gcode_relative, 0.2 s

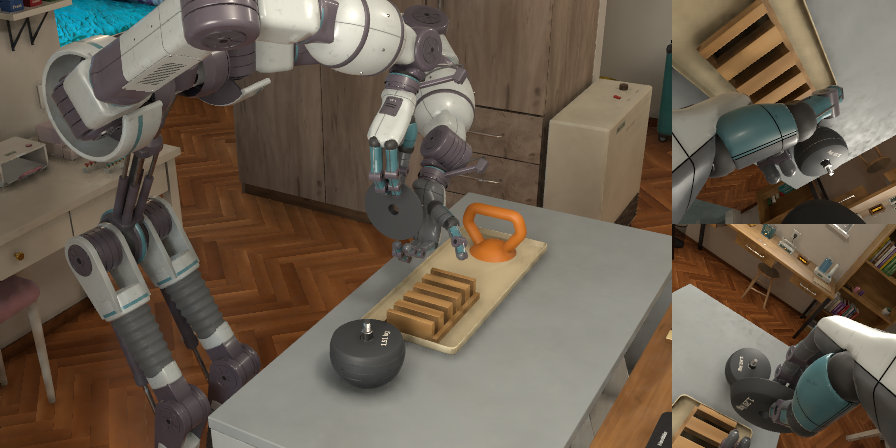R 607 -7 312, 1 0 -100, 1 -100 0, 10, tips 22 40 153, 34 71 155, 11 71 155. L 610 27 168, 1 -100 0, 0 0 100, 0, tips 121 -77 97, 30 -59 150, 7 -61 148. Base. Camera 1369 -1358 1004, -49 75 -45, 84 54 -3

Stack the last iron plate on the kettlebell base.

T1 G91 G1 X0.0 Y0.0 Z0.0 A0.0 B0.0 C0.0 S0.0
T2 M100 (thumb) 0.8 -0.5 -1.3
